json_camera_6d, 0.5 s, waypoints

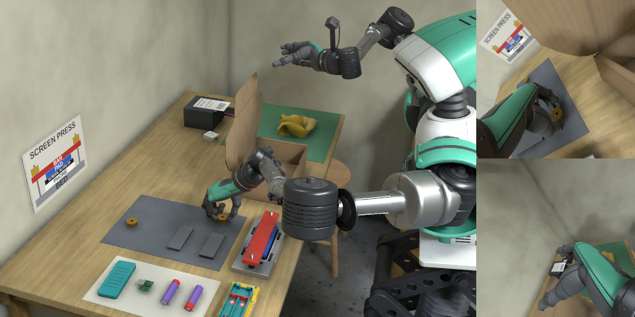R 118 -281 1400, -92 10 37, 27 -52 81, 96, tips 15 -12 123, 21 106 124, 4 106 125, -13 107 122, -28 104 102. L -40 151 1334, -3 86 50, 95 19 -26, 22, tips 15 -28 124, 24 -65 125, 6 -66 125, -10 -40 66, -21 -39 60. Base. Camera 826, 2 -86 -51
{"right": {"position": [0.118, -0.281, 1.400], "rotation": [-0.276, -0.849, -0.451, 0.269, -0.518, 0.812], "gripper": 0.096, "thumb": [0.015, -0.012, 0.123], "index": [0.021, 0.106, 0.124], "middle": [0.004, 0.106, 0.125], "ring": [-0.013, 0.107, 0.122], "little": [-0.028, 0.104, 0.102]}, "left": {"position": [-0.040, 0.151, 1.334], "rotation": [0.318, -0.469, 0.824, 0.948, 0.185, -0.261], "gripper": 0.022, "thumb": [0.015, -0.028, 0.124], "index": [0.024, -0.065, 0.125], "middle": [0.006, -0.066, 0.125], "ring": [-0.010, -0.040, 0.066], "little": [-0.021, -0.039, 0.060]}, "base": [0.000, 0.000, 0.000]}

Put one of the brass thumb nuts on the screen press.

{"right": {"position": [0.118, -0.281, 1.399], "rotation": [-0.276, -0.849, -0.451, 0.269, -0.518, 0.812], "gripper": 0.096, "thumb": [0.015, -0.012, 0.123], "index": [0.021, 0.106, 0.124], "middle": [0.004, 0.106, 0.125], "ring": [-0.013, 0.107, 0.122], "little": [-0.028, 0.104, 0.102]}, "left": {"position": [-0.035, 0.121, 1.308], "rotation": [0.289, -0.475, 0.831, 0.957, 0.170, -0.236], "gripper": 0.004, "thumb": [0.017, -0.048, 0.117], "index": [0.022, -0.054, 0.122], "middle": [0.005, -0.055, 0.121], "ring": [-0.010, -0.040, 0.060], "little": [-0.020, -0.039, 0.056]}, "base": [0.000, 0.000, 0.000]}
